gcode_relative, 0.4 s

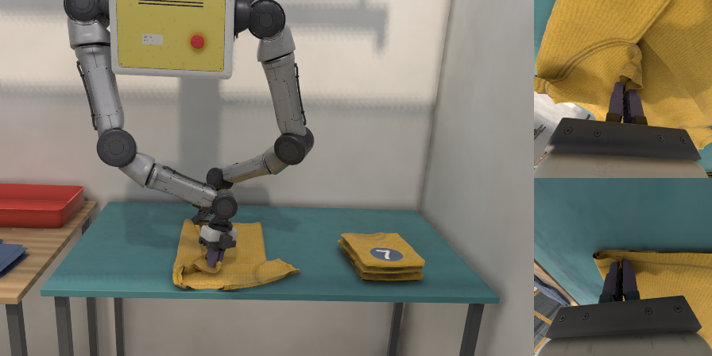R 254 -41 23, 0 42 -91, 0 -91 -42, 6. L -63 -114 28, -10 14 -98, 56 -81 -17, 6. Base. Camera -1334 -180 668, 96 -6 -29, -4 -100 5

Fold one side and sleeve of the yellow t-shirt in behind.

T1 G91 G1 X-0.3 Y-0.4 Z0.5 A0.0 B0.0 C0.0 S22.1
T2 G91 G1 X0.4 Y-0.3 Z0.5 A0.0 B0.0 C0.0 S21.2
